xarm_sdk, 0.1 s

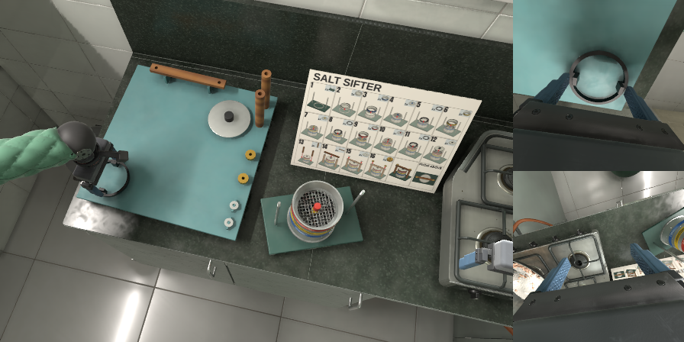R 548 -422 304, 0 0 -100, 0 100 0, 110. L 625 495 75, 0 1 -100, -100 4 0, 101. Camera 333 3 1088, 37 9 -93, 24 -97 0
right.set_servo_cartesian([548.5, -422.3, 304.3, -179.9, -0.2, 180.0])
right.set_gripper_position(850)
left.set_servo_cartesian([624.9, 495.0, 74.9, 179.9, 0.4, -92.2])
left.set_gripper_position(778)

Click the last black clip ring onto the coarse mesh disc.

right.set_servo_cartesian([547.9, -422.5, 304.5, -180.0, -0.2, 180.0])
left.set_servo_cartesian([624.8, 494.7, 75.6, 180.0, 0.4, -92.2])
left.set_gripper_position(469)
